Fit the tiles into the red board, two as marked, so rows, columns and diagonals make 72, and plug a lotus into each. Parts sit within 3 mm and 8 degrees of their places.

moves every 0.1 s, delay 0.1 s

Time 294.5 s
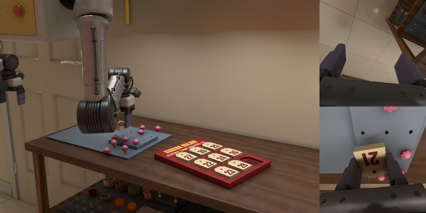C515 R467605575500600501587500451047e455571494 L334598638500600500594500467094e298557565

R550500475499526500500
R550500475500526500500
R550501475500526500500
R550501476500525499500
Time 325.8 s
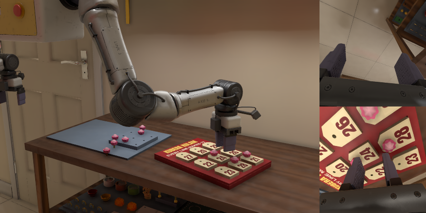C515 R546607527500600500539499408036e479560481 L334598638500600500594500467094e298557565

R463500537500497500500
R464500537501496500500
R464501537501496500500
R463501537500497501500
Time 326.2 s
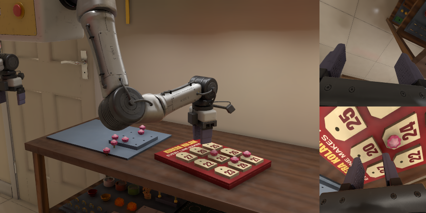C515 R530607542501600500544500410036e472565485 L334598638500600500594500467094e298557565

R463500537500497501500
R464500537500497500500
R463500537500497500500
R463500537500497500500
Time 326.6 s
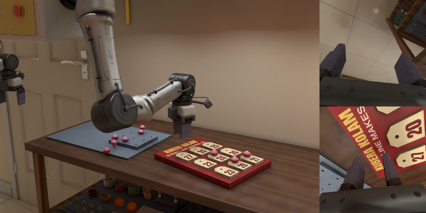C515 R516608556501600500547499412036e467568491 L334598638500600500594500467094e298557565

R464500537500497501500
R464500537501496501500
R463500537501496500500
R463501536500497500500
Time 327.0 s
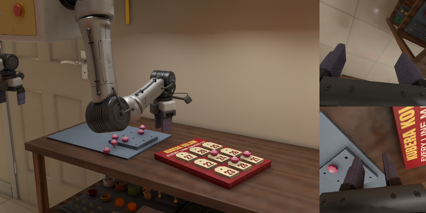C515 R499607573500600500552500414036e462572500 L334598638500600500594500467094e298557565

R464501536500497501500
R466502535500497500500
R472505528500498500500
R480507519
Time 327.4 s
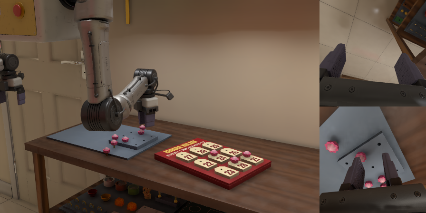C515 R482609589500600500555500417036e454576513 L334598638500600500594500467094e298557565

R490505510
hold
hold
hold
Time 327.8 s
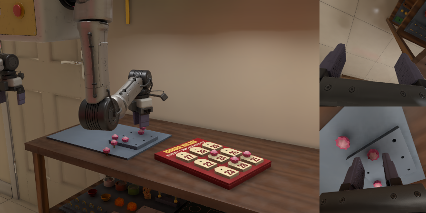C515 R480610592500600500556500417036e453576515 L334598638500600500594500467094e298557565

R500500499500499500500
hold
R500505500
R499514500
R499518499
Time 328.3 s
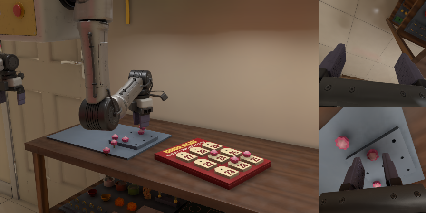C515 R480611591500600500556500417036e453576515 L334598638500600500594500467094e298557565

R499517499
R500512500501500500477
R500507500
R500503500
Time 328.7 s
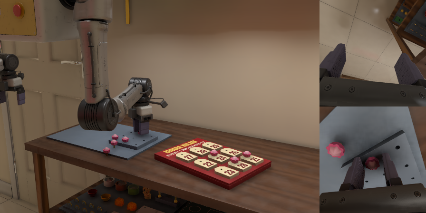C515 R480618591500600500556500417036e452576514 L334598638500600500594500467094e298557565

hold
hold
hold
hold
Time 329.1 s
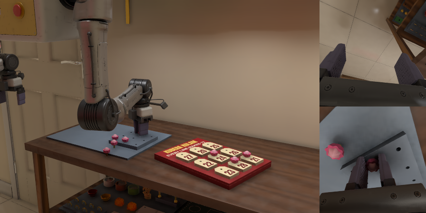C515 R480618591500600501556500417023e452576514 L334598638500600500594500467094e298557565

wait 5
R500486499
R502472496
R511467486499502500500
R520470473499503500500
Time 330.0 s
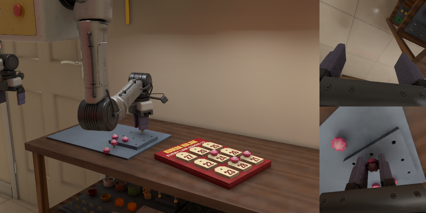C515 R481609589500600500555500417023e453576513 L334598638500600500594500467094e298557565

R527481462500503500500
R531493457500503500500
R532499456500503500500
R532500456500503500500
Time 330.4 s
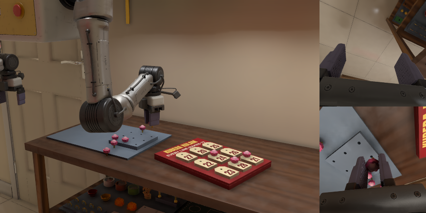C515 R494604571500600501551501414023e458573500 L334598638500600500594500467094e298557565

R532501456499503500500
R532501456499503500500
R532500456500503499500
R533500456500503499500
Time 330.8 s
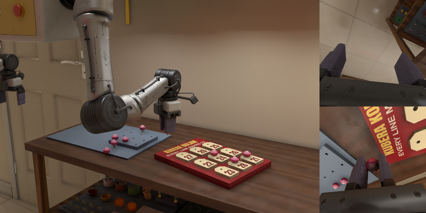C515 R507604554500600500548500412023e461569489 L334598638500600500594500467094e298557565

R532500456500504500500
R532500456500504500500
R532500456500503500500
R532500456499503500500
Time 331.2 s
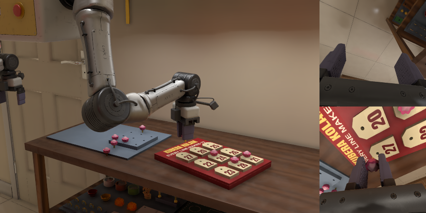C515 R522604535500600501543501410023e464563478 L334598638500600500594500467094e298557565

R532500456499503499500
R532502457500503499500
R531508457500503500500
R529514461500503500500
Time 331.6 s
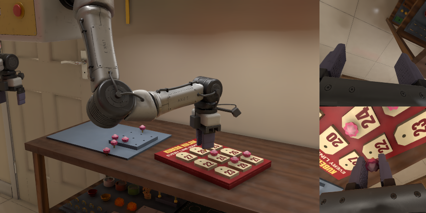C515 R538605514500600500539501408023e469556470 L334598638500600500594500467094e298557565

R523517470
R515517479499501499500
R507510490
R502503497500501500500
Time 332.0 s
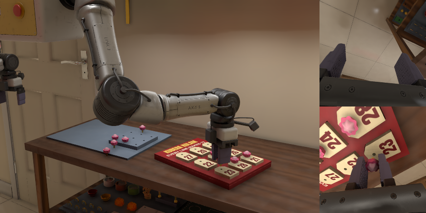C515 R545612504500600500537500407023e472554469 L334598638500600500594500467094e298557565

R500500500
hold
hold
hold
R500503501
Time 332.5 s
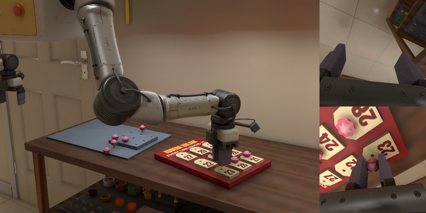C515 R545612504500600500536500407023e472554469 L334598638500600500594500467094e298557565

R499506501
R499506500
R499506500
R499507500
